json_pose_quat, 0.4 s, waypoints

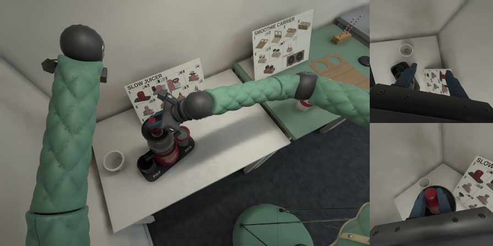R 802 268 379, 55 58 -60, 73 -68 1, 26. L 952 371 511, 37 21 -90, 79 -58 19, 67. Base. Camera 454 347 972, 40 -25 -88, -61 -79 -5
{"right": {"position": [0.802, 0.268, 0.379], "rotation": [0.176, -0.819, -0.360, -0.410], "gripper": 0.026}, "left": {"position": [0.952, 0.371, 0.511], "rotation": [0.004, -0.863, -0.456, -0.218], "gripper": 0.067}, "base": [0.000, 0.000, 0.000]}

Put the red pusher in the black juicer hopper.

{"right": {"position": [0.801, 0.267, 0.342], "rotation": [0.177, -0.821, -0.359, -0.408], "gripper": 0.020}, "left": {"position": [0.951, 0.371, 0.512]}, "base": [0.000, 0.000, 0.001]}
